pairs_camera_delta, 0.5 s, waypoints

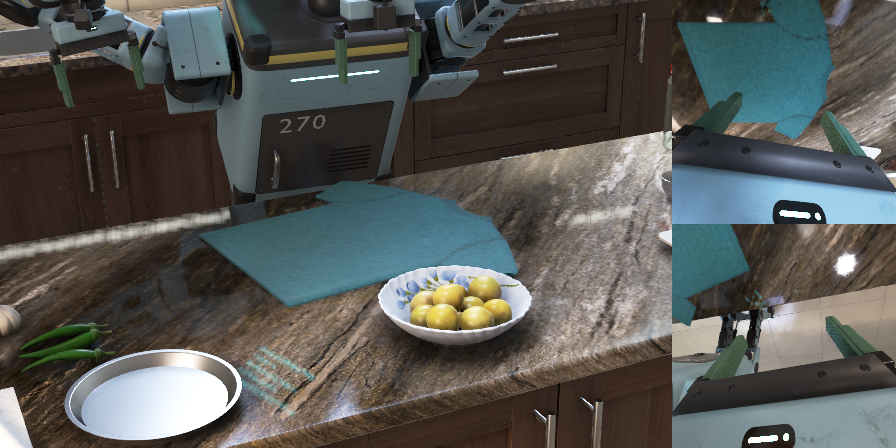R -381 -220 1755, 16 92 37, -90 29 -32, 110. L 69 -246 1727, 3 93 37, 96 -14 26, 110. Base. Camera 1536, -3 -93 -37

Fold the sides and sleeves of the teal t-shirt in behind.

R: position x=+5 y=+55 z=+7 rotation rx=-1.9 ry=-12.7 rz=-14.1 | L: position x=+0 y=+0 z=+0 | base forward=+0 left=+0 turn_left=+0.0
